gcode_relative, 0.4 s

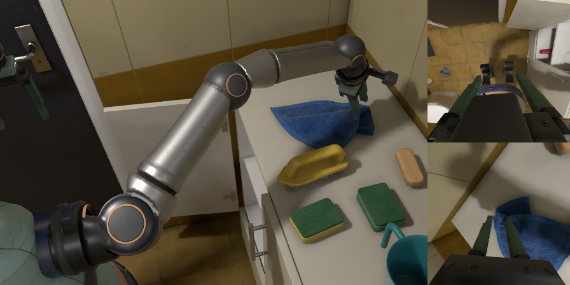R 350 -794 891, 19 -33 -92, -62 69 -37, 28. L 346 -37 1084, 0 0 -100, 0 -100 0, 80. Camera -378 -351 1686, 67 -6 -74, -21 -97 -11

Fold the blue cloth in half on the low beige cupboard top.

T1 G91 G1 X-12.8 Y22.5 Z35.2 A2.9 B0.9 C-3.3 S28.4
